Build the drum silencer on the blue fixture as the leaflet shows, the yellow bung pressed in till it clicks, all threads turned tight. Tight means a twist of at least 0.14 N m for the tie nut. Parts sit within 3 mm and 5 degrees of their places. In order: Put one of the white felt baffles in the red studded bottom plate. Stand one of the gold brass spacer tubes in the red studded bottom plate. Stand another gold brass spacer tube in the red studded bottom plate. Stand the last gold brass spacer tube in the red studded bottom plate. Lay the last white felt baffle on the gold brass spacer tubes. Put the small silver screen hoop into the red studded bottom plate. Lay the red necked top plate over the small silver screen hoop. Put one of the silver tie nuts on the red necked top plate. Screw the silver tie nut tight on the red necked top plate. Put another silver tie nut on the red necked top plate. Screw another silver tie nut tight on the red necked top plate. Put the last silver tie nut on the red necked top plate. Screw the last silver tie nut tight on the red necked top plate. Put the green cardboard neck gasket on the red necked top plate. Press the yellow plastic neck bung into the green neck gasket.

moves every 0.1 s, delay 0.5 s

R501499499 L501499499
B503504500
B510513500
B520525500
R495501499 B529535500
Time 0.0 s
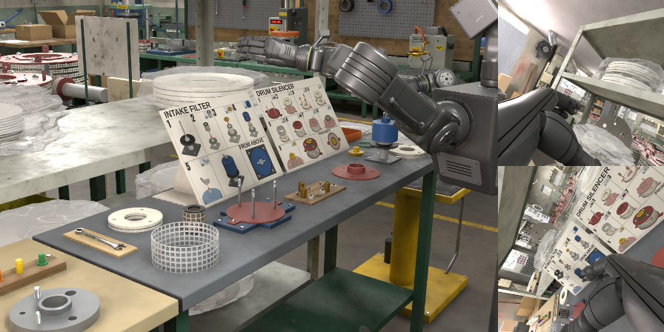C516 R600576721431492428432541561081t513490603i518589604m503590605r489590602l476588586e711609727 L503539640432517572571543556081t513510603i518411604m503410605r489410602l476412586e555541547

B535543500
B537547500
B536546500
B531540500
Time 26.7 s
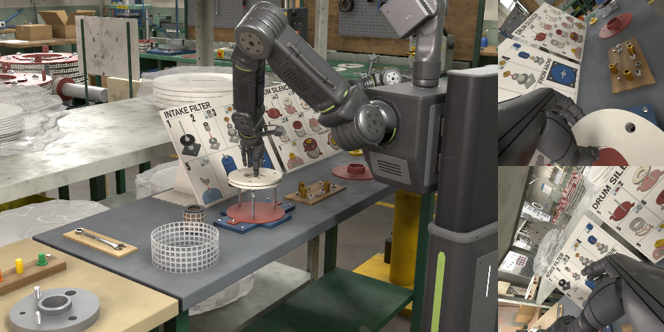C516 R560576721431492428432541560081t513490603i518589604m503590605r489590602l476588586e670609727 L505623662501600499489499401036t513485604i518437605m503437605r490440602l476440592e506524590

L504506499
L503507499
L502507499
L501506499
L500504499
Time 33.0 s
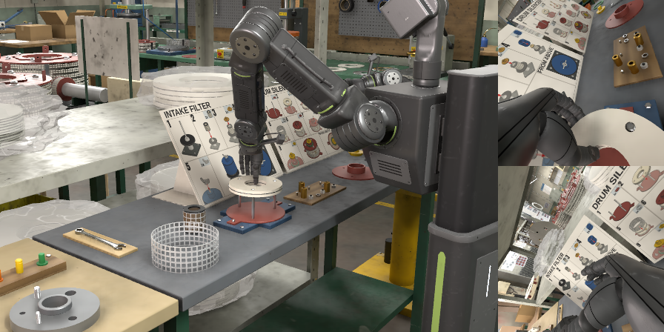C516 R560576721431492428432541561081t513490603i518589604m503590605r489590602l476588586e670609727 L504630663501600499498499400036t513485604i518437605m503437605r490440601l476440592e503528594

L501515499e492514505
L501509499e495509503
L501504499501500500500t500478495i499512498m500505499r501504499e498504502
Lt500493499i500504500m500502500r500501500e499502502
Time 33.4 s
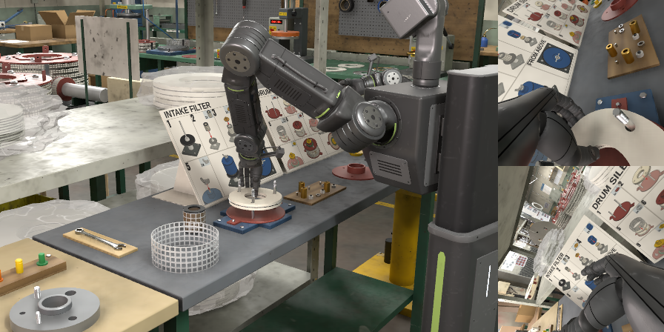C516 R560576721431492428432541561081t513490603i518589604m503590605r489590602l476588586e670609727 L504639663501600499498499400036t513485604i518437605m503437605r490440601l476440592e497535596

L500500499t500501500i500499500m500499500r500499500
Lt500501500i500499500m500499500r500499500l500498500
Lt500501500i500498500m500498500r500498500l500497500
Lt500502500i500498500m500497500r500497500l500496500
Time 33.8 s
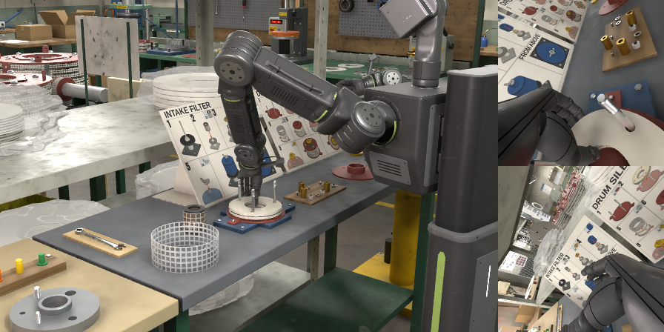C516 R560576721431492428432541561081t513490603i518589604m503590605r489590602l476588586e670609727 L504645663501600499498499400036t513485604i518437605m503437605r490440601l476440592e494540597

Lt500506500i500495500m500494500r500493500l500493500
Lt500509500i500491500m500491500r500489500l501489500
Lt500506500i500493500m500494500
hold
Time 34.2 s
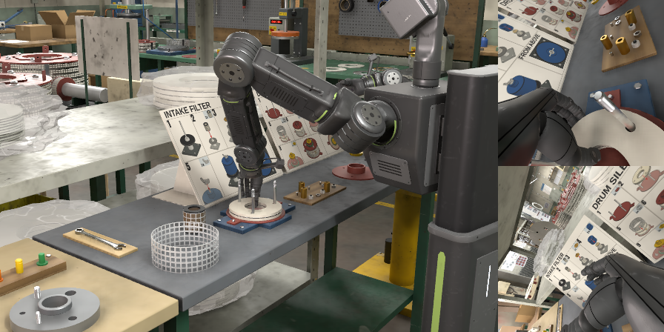C516 R560576721431492428432541560081t513490603i518589604m503590605r489590602l476588586e670609727 L504645663501600499498499400040t513487604i518436606m503435605r490439602l476439592e494541597

Lr500498500l500498499
hold
Lt500499500
Ll500501501
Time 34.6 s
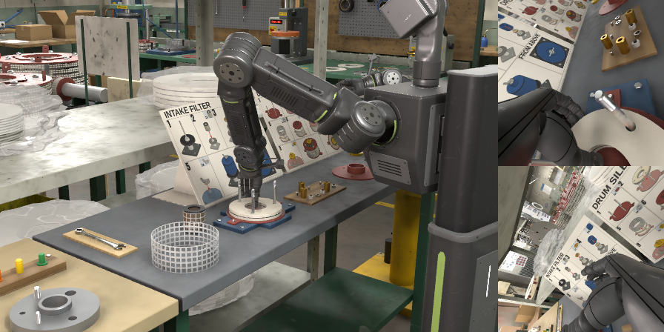C516 R560576721431492428432541560081t513490603i518589604m503590605r489590602l476588586e670609727 L504645663501600499498499400054t513494605i518428606m503428605r490429602l477428592e494541597

hold
Ll500501500
Ll500499500
Rt500502501i500498501m500497500r500497500l500498501 L501497499
R499502498504497500500t500505501i500495501m500495500r500495500l500497502 L501487499
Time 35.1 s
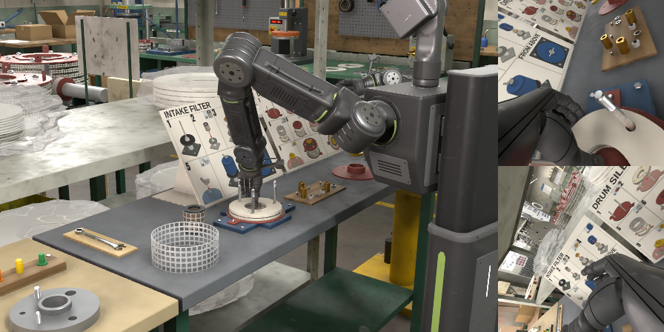C516 R560576721431492428432541560081t513490603i518589604m503590605r489590602l476588586e670609727 L504645663501600499498499400057t513495604i518426606m503426605r490426602l477425591e494541597

R497504496508495501500t500507501i500493501m500493500r500493500l500495503 L501475499
R495508494513491502500t500511500i500490500m500489500r500490500l500493503 L501463499
R493510492517489502500t500512500i500488500m500488500r500488500l501491504 L501456499
R492512491520486502500t500512500i500489500m500488500r500488500l500492503 L501452500
R491513490521486502500t500513500i500488500m500488500r500488500l500490502 L499450500
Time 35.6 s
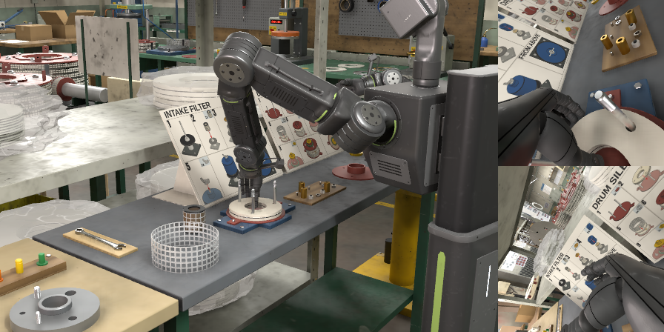C516 R560576721431492428432541560081t513491604i518588605m503588605r490588602l476587586e670609727 L504645663501600499498499400056t513495604i518426606m503426605r490426602l477424591e494541597

R491513489522485503500t500506500i500498500m500499500r500494500 L493449501500501503500
R491513489522485503500t501520497i500491499m500496499r500495500l500493500 L485448503501502506500
R492514489522485503500t500502500i500497500m500496500r500497500l500499500 L472449506503505512500
R491514489522485503500t501510498i500492499m500494499l500497500 L459451509504506517500e519485487
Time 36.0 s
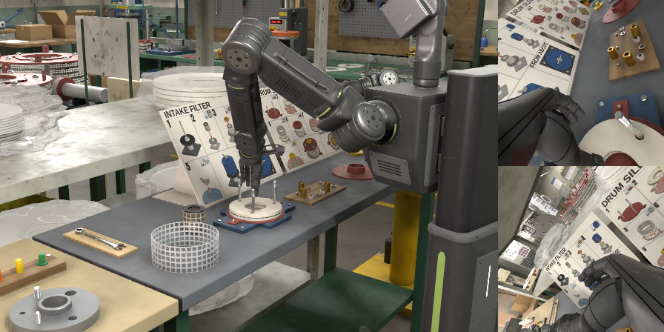C516 R558579719438501422426532559058t513504604i518574605m503575605r490575602l477578591e667611727 L504634662501600500498500400056t513495604i518426606m503426605r490426602l477424592e499533595

R491514488522485503500t499494501i500501500m500497500 L449455509505508521500
R491514488522485503500i500501500 L443459508504508523500
R491514488522485504500 L440464505504508524500
R492515488522485504500 L439469503503508524500
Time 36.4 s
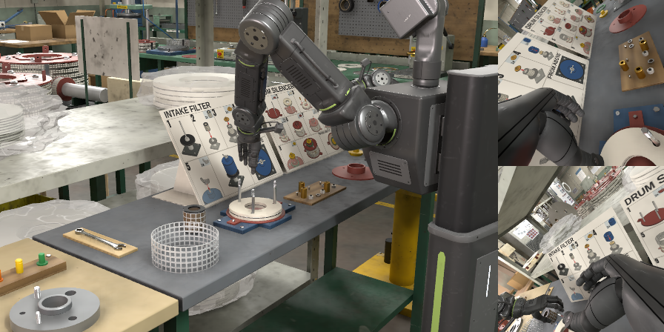C516 R556583716449515415418519553039t513516604i518567605m503569605r490566602l477568592e660613728 L502621663498600500497500400056t513495604i518426606m503426605r490426602l477424592e509522591

R492515487522485505500t500499500 L440474500503508524500
R492515487522485505500 L443479498502508523500
R493515486522485505500 L451485496502506520500
R493515486522485505500e485493504 L462489496501505516500
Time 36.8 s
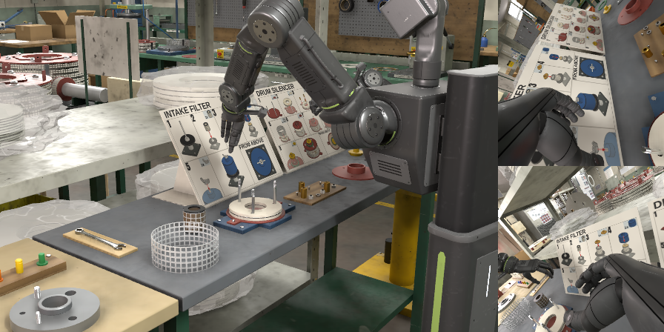C516 R553589713463536414409504541034t512517604i518563605m503563605r490564602l477566592e654614729 L486606666477597506488503401056t513495604i518426606m503426605r490426602l477424592e514518587

R493516487522485505500e488489506 L476493497
R493516487522485505500e488489506
R494517487522485505500
R494517486522485506500e488492504
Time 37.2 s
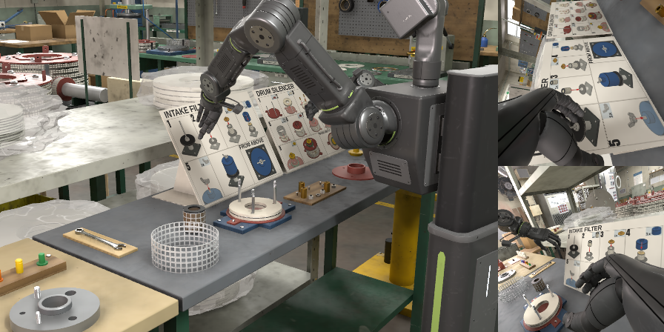C516 R551594709474554420404491525036t512515604i518563605m503563605r490564602l477565592e648614729 L467597667455589511479502402056t513495604i518426606m503426605r490426602l477424591e512520584

R494517486521484506500e490489505
R494517486521485506500
R495518486521485506500
R495518485521485507500
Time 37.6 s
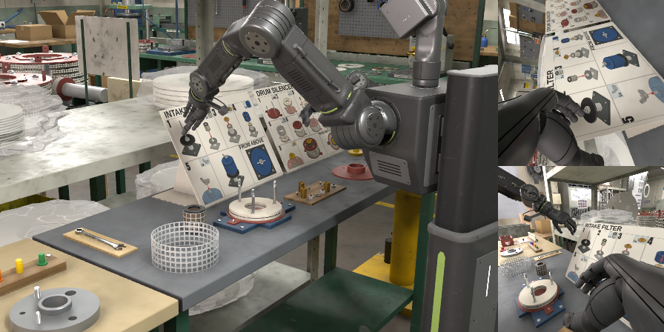C516 R549600706483570431402482506036t512515604i518563605m503563605r490564602l477565592e644612731 L458595666446583514476500403056t513495604i518426606m503426605r490426602l477424591e509523582

R495519485521485507500
R495519485521484507500
R496519485521485507500
R496519485521485508500
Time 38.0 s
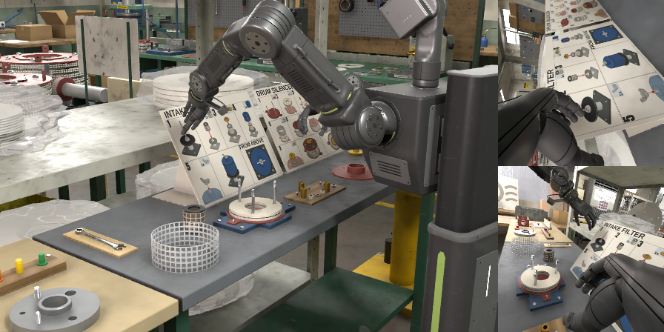C516 R547605702488583446404477486036t512515604i518563605m503563605r490564602l477565592e641609732 L458595666446583514476500403056t513495604i518426606m503426605r490426602l477424591e509523582

R496520485521485508500
R496520485521485508500
R497521485521485508500
R497521484521485509500
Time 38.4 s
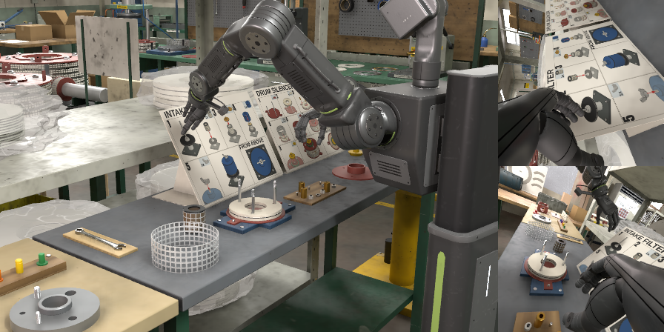C516 R545612698489593464409476465036t512515604i518563605m503563605r490564602l477565592e637609732 L458595666446583514476500403056t513495604i518426606m503426605r490426602l477424592e509523582

R497522484521485509500
R497521485520485509500
R498522485520484509500
R498522485520484509500
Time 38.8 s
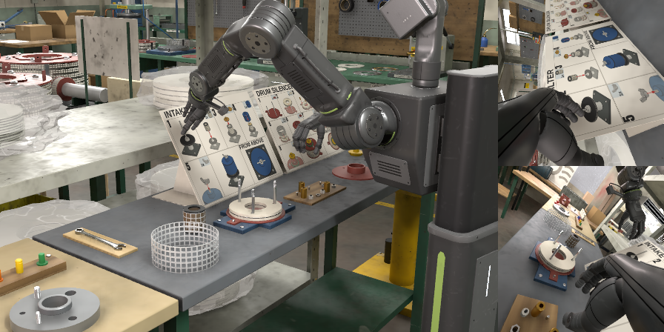C516 R543618694486597483418479447036t512515604i518563605m503563605r490564602l477565592e634610731 L458595666446583514476500403056t513495604i518426606m503426605r490426602l477424592e509523582

R498522485520485509500
R499520486519486509500
R499517488516489507500
R500513491512491506500
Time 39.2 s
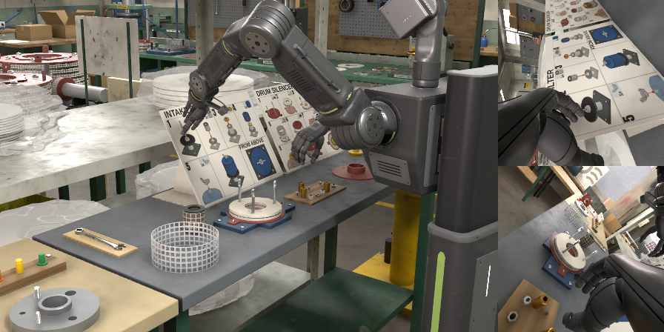C516 R542625690478598501430485430036t512515604i518563605m503563605r490564602l477565592e632612730 L458595666446583514476500403056t513495604i518426606m503426605r490426602l477424591e509523582

R500508494
hold
hold
hold
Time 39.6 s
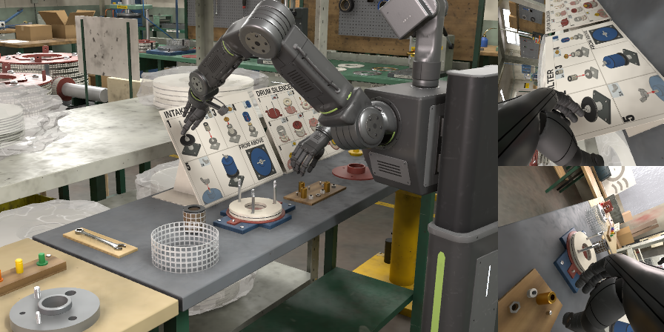C516 R540632687467593517443495418036t512515604i518563605m503563605r490564602l477565592e630614729 L458595666446583514476500403056t513495604i518426606m503426605r490426602l477424591e509523582

hold
hold
hold
R502499499
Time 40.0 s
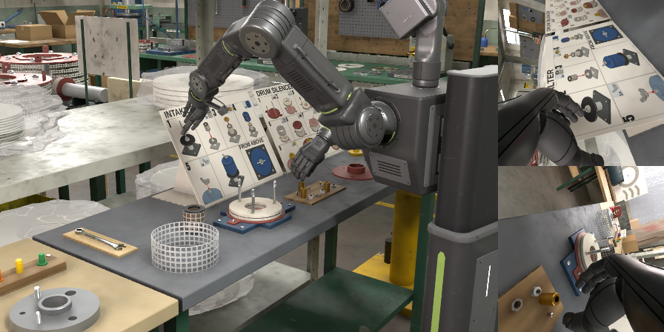C516 R540634685463590522448500415036t512515604i518563605m503563605r490564602l477565592e630615728 L458595666446583514476500403056t513495604i518426606m503426605r490426602l477424591e509523582

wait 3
R502500500
hold
hold
R501510500
R501520499
R501526500501500500500
R502525500
R502521500
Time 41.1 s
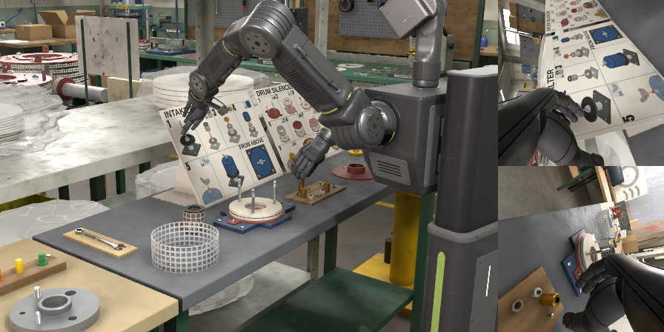C516 R540634685463590522448500415036t512515604i518563605m503563605r490564602l477565592e630615728 L458595666446583514476500403056t513495604i518426606m503426605r490426602l477424592e509523582

R502518499
R502512499
R501507500
hold
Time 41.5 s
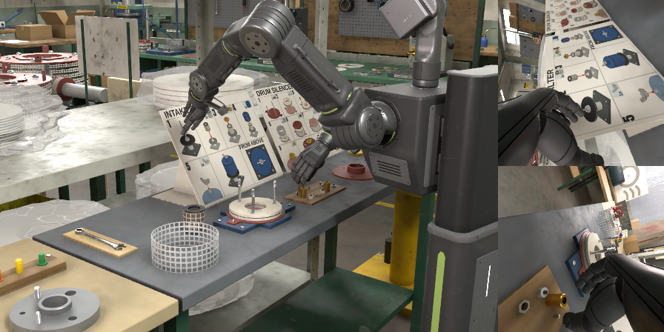C516 R540639685463590522448500415036t512515604i518563605m503563605r490564602l477565592e631617727 L458595666446583514476500403056t513495604i518426606m503426605r490426602l477424592e509523582

hold
hold
Rt500503500i500498500m500498500r500497500l500499500
Rt500509500i500492500m500492500r500491500l500493500
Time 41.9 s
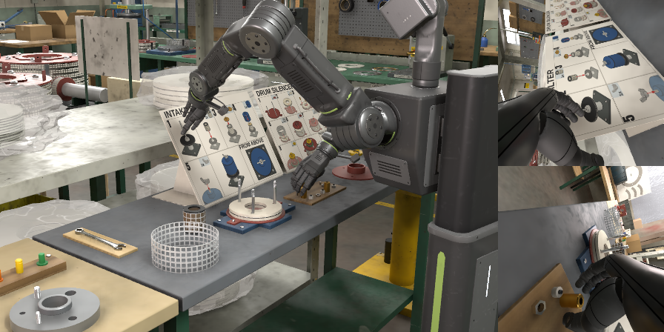C516 R540645685463590523448500415036t512515604i518563605m503563605r490564602l477565592e633619726 L458595666446583514476500403056t513495604i518426606m503426605r490426602l477424592e509523582

Rt500504500i500496500m500497500r500495500l500494500
Rt501506499i500498500r500495500l500494500
Rt500501500i500499500m500499500l500499500
Rt500503500i500496500m500496500r500495500l500495500
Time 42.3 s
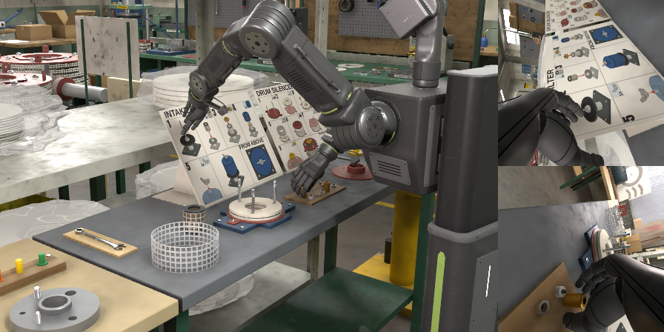C516 R540646685463590523448500415036t512515604i518563605m503563605r490564602l477565592e633620726 L458595666446583514476500403056t513495604i518426606m503426605r490426602l477424591e509523582

Rt500503500i500496500
Rt500504500i500496500m500496500
Rt500502500i500499500m500500501
Rt501507498i500497499m500499500
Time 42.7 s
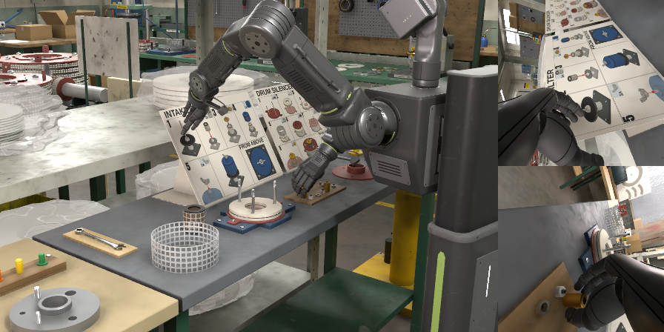C516 R540646685463590523448500415024t513522604i518558605m503559605r490557602l477558592e633620726 L458595666446583514476500403056t513495604i518426606m503426605r490426602l477424592e509523582

Rt501512496i500494498m500497499
Rt501510497r500496500l500496500
Rt500504499
hold
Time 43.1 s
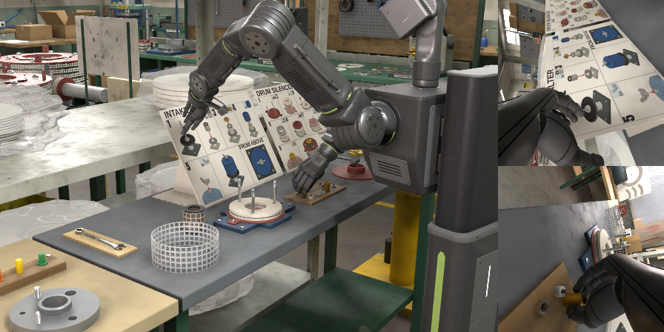C516 R540646685463590523448500415016t513525604i518554605m503555605r490553602l477554592e633620726 L458595666446583514476500403056t513495604i518426606m503426605r490426602l477424591e509523582

Rt500505499m500497499
hold
Rt500506498
Rt500507498r500499500
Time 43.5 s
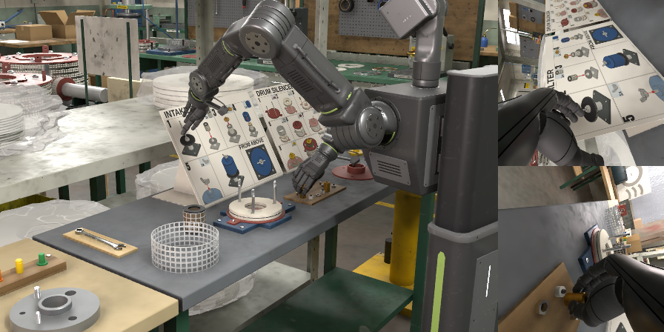C516 R540646685463590523448500415011t513530603i518552605m503554605r490551602l477552592e633620726 L458595666446583514476500403056t513495604i518426606m503426605r490426602l477424591e509523582

Ri499495499m500497499l500499500
Rt500507498
Rt500508498
R501498499m501496499
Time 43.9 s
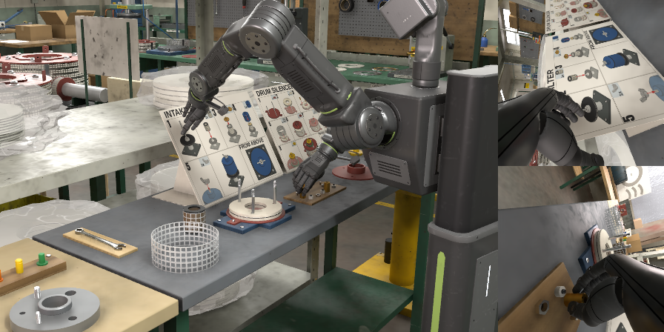C516 R540646685463590523448500415011t513529604i518551604m503554605r490549602l477550592e633620726 L458595666446583514476500403056t513495604i518426606m503426605r490426602l477424591e509523582

R501492499i500494499
R500483499500499500500t501509497i500494498r500499500l500499500
R497473495500498500500t501510497i500493498m500495498
R491465490500497500500t501511497
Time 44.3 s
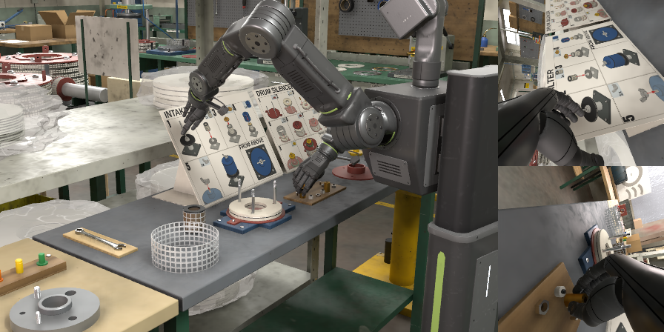C516 R540646685463590523448500415011t513529604i517551605m503553605r490548602l477549592e633620726 L458595666446583514476500403056t513495604i518426606m503426605r490426602l477424592e509523582

R481460478500494500500
R471458467500492500500t501511496
R464460456500489500500
R462464449500488500500e436472485
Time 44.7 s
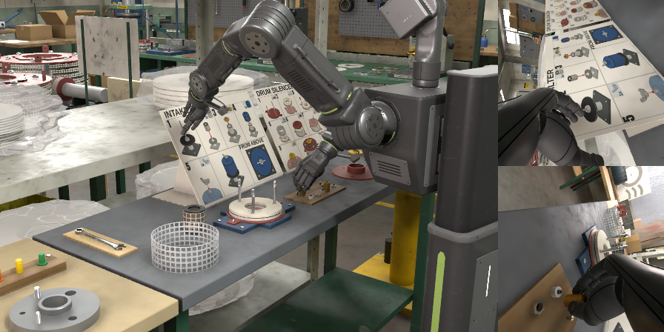C516 R540643685463590523448500414010t513529604i517551605m504553605r490547602l477549592e632619726 L458595666446583514476500403056t513495604i518426606m503426605r490426602l477424591e509523582

R463470446500488501500e439468483
R466475447500489501500e445471480
R473483454499490501500e456480479
R480489463499492501500
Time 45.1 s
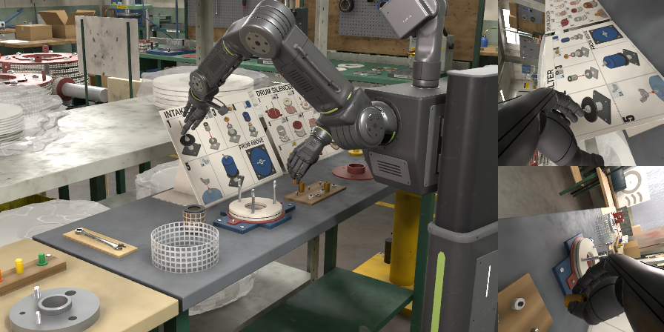C516 R534632678462590521453500411010t513530604i518551605m503553605r490547602l477548592e623614726 L458595666446583514476500403056t513495604i518426606m503426605r490426602l477424592e509523582

R488494476
hold
hold
R501499498
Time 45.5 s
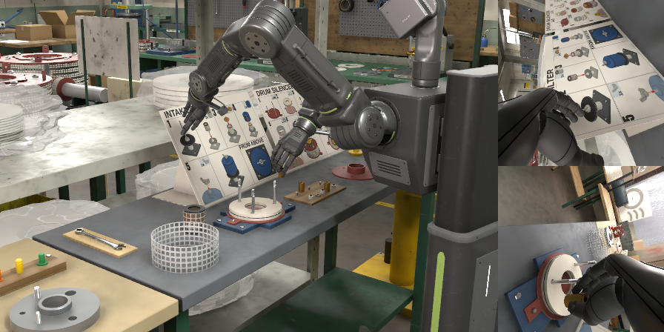C516 R522623662460590516465501406010t513530604i518551605m503553605r490547602l477548592e604606721 L458595666446583514476500403056t513495604i518426606m503426605r490426602l477424591e509523582

hold
hold
R503502500
R505504501
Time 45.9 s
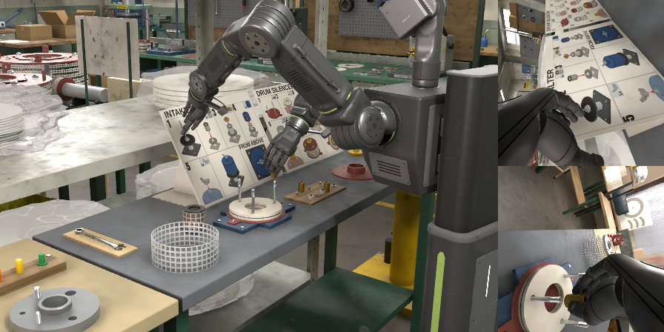C516 R518621655458590513470500405010t513530604i518551605m503553605r490547602l477548592e596603717 L458595666446583514476500403056t513495604i518426606m503426605r490426602l477424591e509523582

R505506501
R504507501
R502507500
R502507499
hold
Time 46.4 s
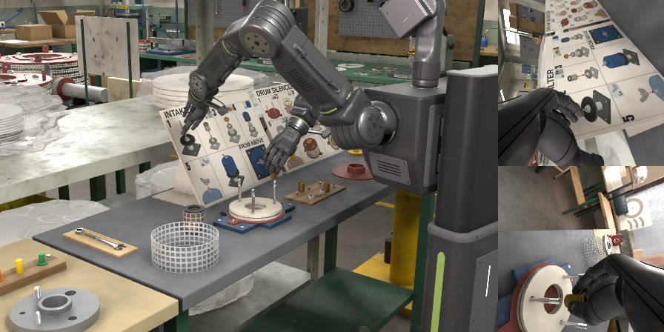C516 R518621654458590513470500405010t513530604i518551605m503553605r490547602l477548592e595603716 L458595666446583514476500403056t513495604i518426606m503426605r490426602l477424592e509523582

hold
hold
R501500500
hold
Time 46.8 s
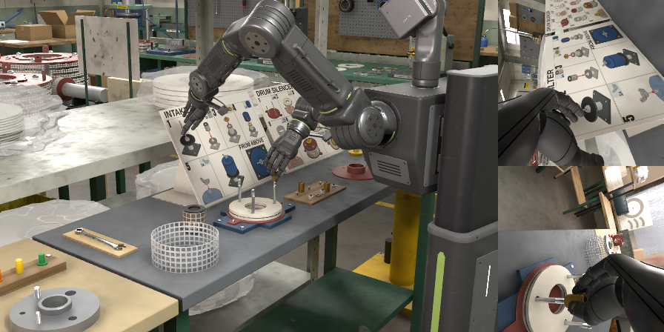C516 R519623655458590513470500405010t513530604i518551605m503553605r490547602l477548592e597604717 L458595666446583514476500403056t513495604i518426606m503426605r490426602l477424592e509523582

hold
R501508500
R502517500
R502526500
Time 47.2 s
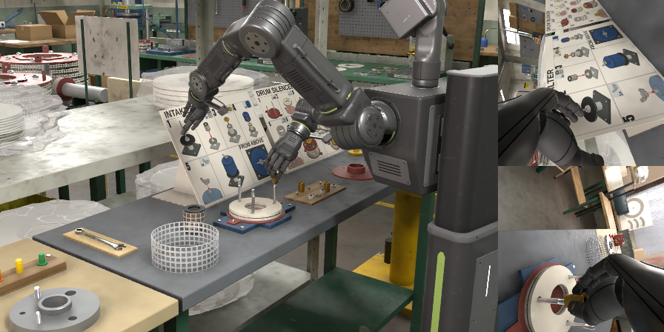C516 R519624655458590513470500405010t513530604i518551605m503553605r490547602l477548592e597605717 L458595666446583514476500403056t513495604i518426606m503426605r490426602l477424592e509523582

R502529500
R501530499
R500529500
R499525500
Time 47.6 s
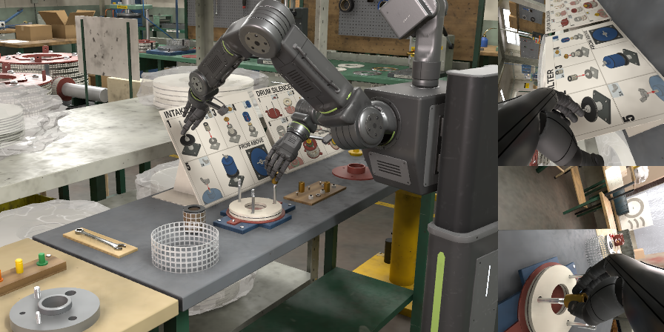C516 R519625655458590513470500405010t513530604i518551605m503553605r490547602l477548592e597605717 L458595666446583514476500403056t513495604i518426606m503426605r490426602l477424591e509523582

R501516500t499503499i500499500m500498500r500499500
R502510500t499501500i500500501
Ri500499500
Rt499497501i500503500m500503500r500504500l500503500
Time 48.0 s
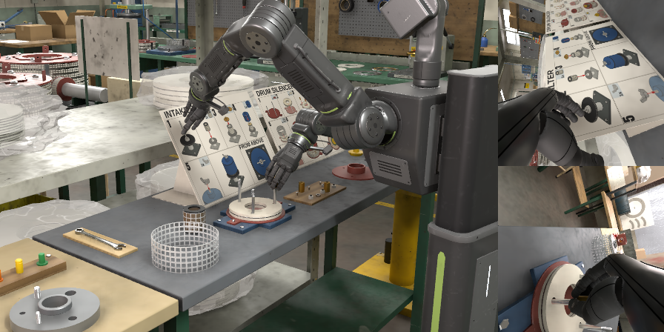C516 R519634655458590513470500405002t515534602i517545603m503553605r490547602l477548592e599609716 L458595666446583514476500403056t513495604i518426606m503426605r490426602l477424591e509523582

Rt499488502i500510501m500508501r500509500l500507500
Rt498483502i500514501m500511501r500511500l500510500
Rt499485502i500511501r500509500
Rt499491501r500508500l500508500
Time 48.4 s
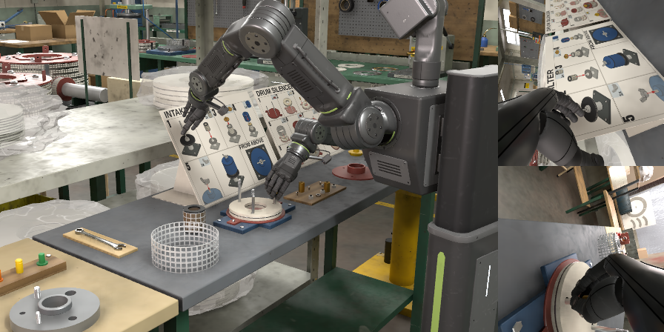C516 R519639655458590513470500405000t514536602i517546604m504550604r490546602l477548592e600613715 L458595666446583514476500403056t513495604i518426606m503426605r490426602l477424591e509523582

hold
Rt500499500
hold
hold
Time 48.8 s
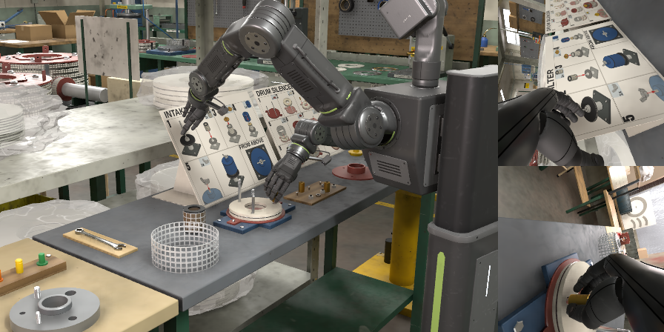C516 R519640655458590513470500405022t513523604i517557605m503559605r490556602l477557592e600613715 L458595666446583514476500403056t513495604i518426606m503426605r490426602l477424591e509523582

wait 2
R501487499
R501475499
R501462499
R502456501t500499500i500501500m500501500l500501500
R503452505
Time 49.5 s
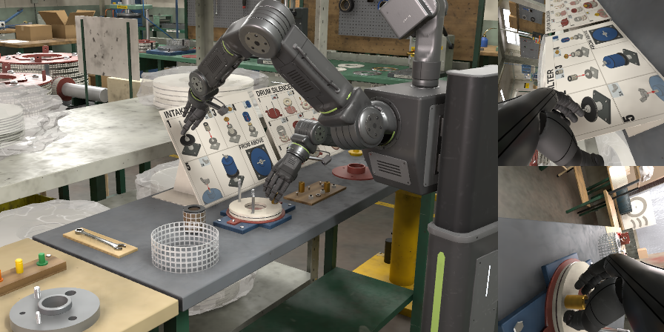C516 R519640655458590513470500405031t513518605i517561606m503561605r490562602l477563592e600613715 L458595666446583514476500403056t513495604i518426606m503426605r490426602l477424591e509523582

R505454513t500498500i500502500m500502500r500502500l500502500e497469512
R510466530500501500500t500498500i500502500l500502499e512475520
R516482547500502500500
R522500560500503500500l500501500
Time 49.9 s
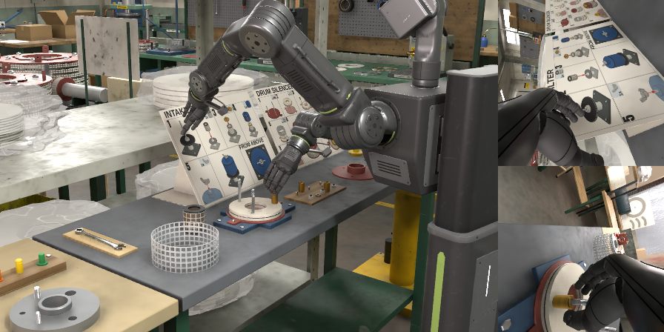C516 R519633655458590513470500405031t513518605i517561606m503561605r490562602l477563592e599610716 L458595666446583514476500403056t513495604i518426606m503426605r490426602l477424592e509523582

R527512565 L502499500
R530521565500503500500
R533526563
R534529558501503499500
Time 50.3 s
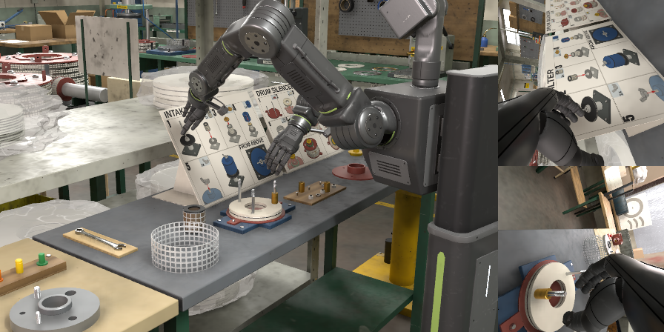C516 R520621658458590513470500405034t512516605i517563606m503563605r490563602l477565592e598602719 L458595666446583514476500403056t513495604i518426606m503426605r490426602l477424591e509523582

R533529553501503499500
R529526543
R524521532
R516514520
